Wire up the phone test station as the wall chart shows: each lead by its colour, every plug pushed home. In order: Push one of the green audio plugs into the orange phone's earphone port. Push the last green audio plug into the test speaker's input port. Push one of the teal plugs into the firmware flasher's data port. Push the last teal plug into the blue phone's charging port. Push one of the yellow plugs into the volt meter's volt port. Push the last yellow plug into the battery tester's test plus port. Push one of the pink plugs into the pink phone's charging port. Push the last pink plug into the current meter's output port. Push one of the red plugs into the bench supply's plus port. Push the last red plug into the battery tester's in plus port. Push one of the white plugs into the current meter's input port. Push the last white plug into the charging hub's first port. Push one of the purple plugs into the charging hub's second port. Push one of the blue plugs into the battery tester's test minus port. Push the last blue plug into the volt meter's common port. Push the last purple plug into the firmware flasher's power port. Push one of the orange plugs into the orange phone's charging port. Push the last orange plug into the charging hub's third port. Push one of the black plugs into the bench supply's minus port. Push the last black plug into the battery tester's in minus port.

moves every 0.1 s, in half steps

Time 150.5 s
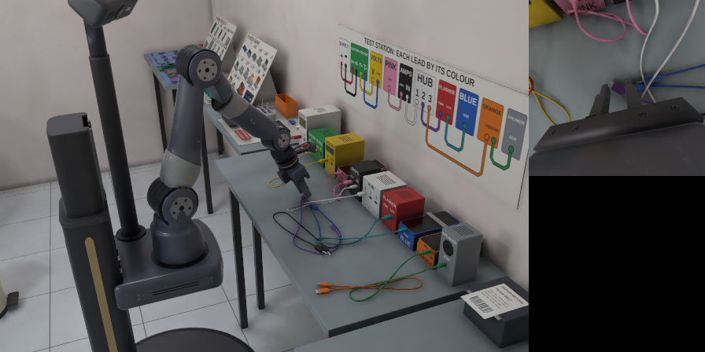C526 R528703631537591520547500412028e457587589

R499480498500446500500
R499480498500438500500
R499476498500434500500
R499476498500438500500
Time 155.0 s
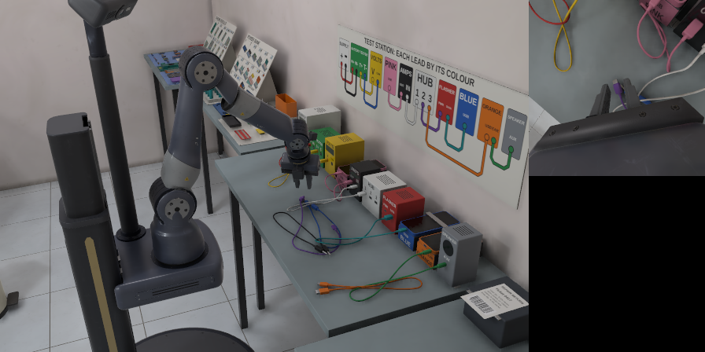C526 R526696630511591540596500472026e459586584

hold
hold
R498510501500496500500
R497522507502494499500
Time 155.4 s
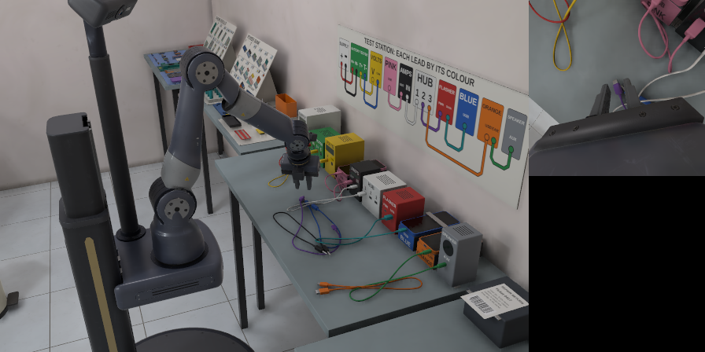C526 R526698630510591541597500474026e460587585

R496532512502490499500
R494534513500488500500
R496534509500492500500
R499530503
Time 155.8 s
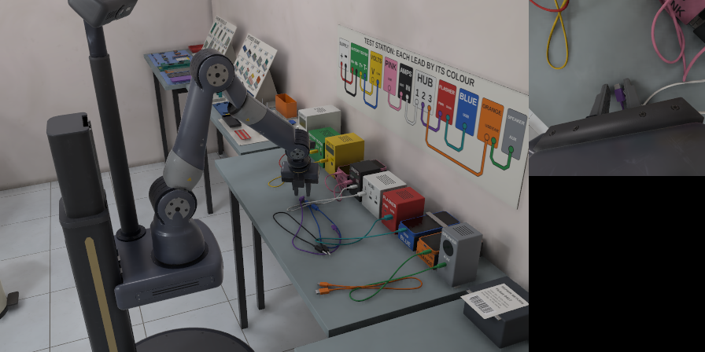C526 R526705633508591542598500480026e466589587

R499522498
R499514498
R499506498
hold
hold
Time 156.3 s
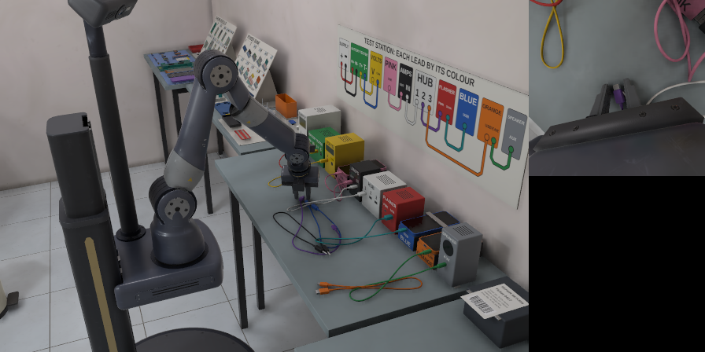C526 R526707633508590542598500480026e468590588

R499504498501500502473
hold
hold
hold
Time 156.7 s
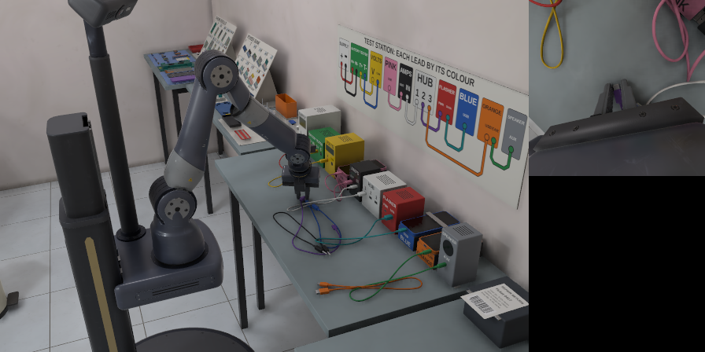C526 R526707632508590542598500480017e468590588

hold
hold
R487498501
R474494504
R463494504
